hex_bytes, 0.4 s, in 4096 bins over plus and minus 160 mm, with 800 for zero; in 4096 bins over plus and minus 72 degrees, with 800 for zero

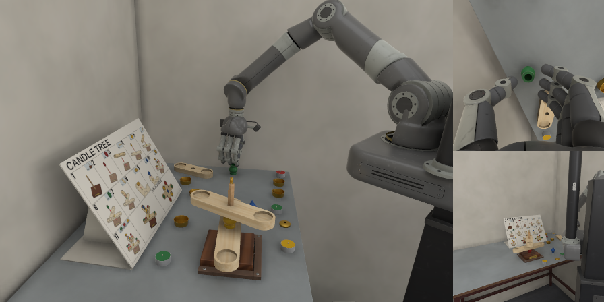R 43 471 1208, -1 100 -2, -45 -3 -89, 43, tips 0 -34 176, 30 33 178, 0 32 178, -30 33 178. Base. Camera 544, 1 34 94, 100 -3 0

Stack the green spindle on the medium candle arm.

8017F692E800800800D6680087C7F28007957FF8007A17FF8007957FF800800800
